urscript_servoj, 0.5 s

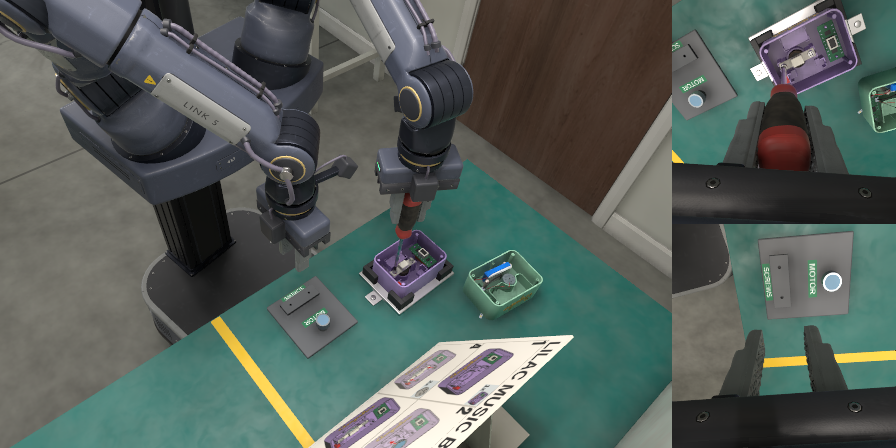R joints 8 33 20 110 -41 50 -42, 431 -175 962, -1 0 -100, 99 -16 -1, 30. L joints -47 59 -35 72 13 64 157, 527 -23 1004, -1 0 -100, 66 75 0, 29. Torso joints 578. Base. Camera 769 -506 1624, -39 49 -78, 75 66 4
servoj([0.1461, 0.5774, 0.3408, 1.9131, -0.7112, 0.8791, -0.7406]) # right
rq_move(185) # right
servoj([-0.8136, 1.0255, -0.6122, 1.2586, 0.2202, 1.1196, 2.7344]) # left
rq_move(188) # left
set_torso([0.578])
set_base([0.000, 0.000, 0.0000])

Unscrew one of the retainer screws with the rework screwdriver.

servoj([0.1461, 0.5767, 0.3407, 1.9146, -0.7118, 0.8780, -0.7399]) # right
servoj([-0.6827, 0.9638, -0.3614, 1.2501, -0.0187, 1.1164, 1.7778]) # left
rq_move(255) # left
set_base([0.000, 0.000, 0.0003])
